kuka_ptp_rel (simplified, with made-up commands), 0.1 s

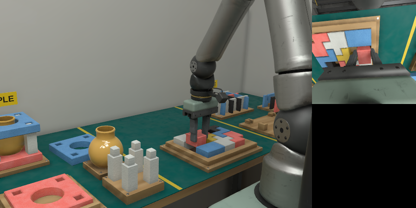R joints 21 16 10 131 -5 34 -8, 401 -81 72, 0 0 -100, 0 100 0, 40. Torso joints 470. Base. Camera -258 638 440, 75 -61 -27, -63 -78 2

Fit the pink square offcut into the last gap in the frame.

PTP_REL {A1 -0.30, A2 0.97, A3 -0.24, A4 0.04, A5 -0.33, A6 -0.99, A7 0.36}
GRIP(38.4)
